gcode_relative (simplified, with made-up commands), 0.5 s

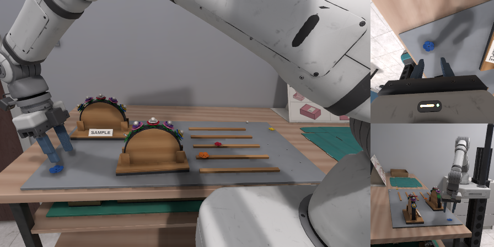R 378 535 66, -4 -25 -97, 98 -22 2, 43. Base. Camera -102 277 367, 91 -12 -41, -10 -99 5

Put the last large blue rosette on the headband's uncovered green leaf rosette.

G91 G1 X-2.8 Y17.6 Z-19.3 A12.9 B-2.2 C-3.8 S42.5
